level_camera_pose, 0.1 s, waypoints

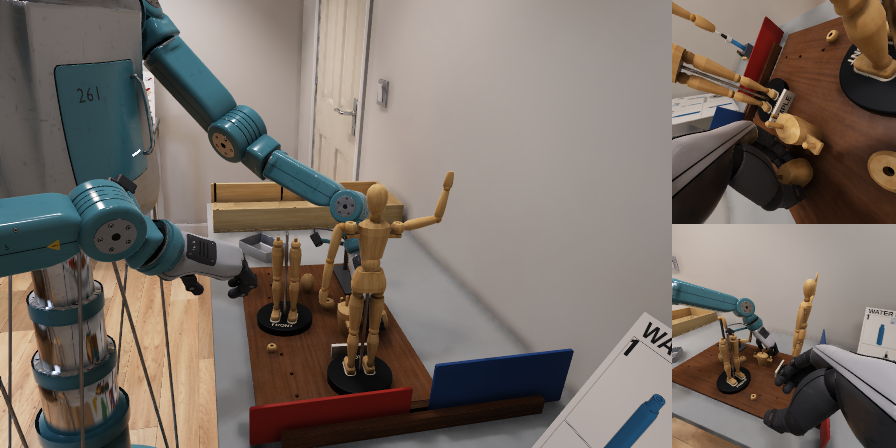R -148 351 623, -11 82 56, 98 0 19, 33, tips 15 23 125, 24 71 126, 6 71 125. L 109 522 843, 32 93 19, -11 -17 98, 30, tips 15 -23 125, 24 -67 127, 7 -69 126. Base. Camera 1333, 2 36 93, 100 -6 0
R463588406489582556598500519033t500500500i500500500m500500500 L527630461532593519489483598030t500500500i500500500m500500500 B500500500

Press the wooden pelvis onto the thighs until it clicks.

R463588406489582556598500519034 L527631461532593520487483598012t502478494i498512496m499509496
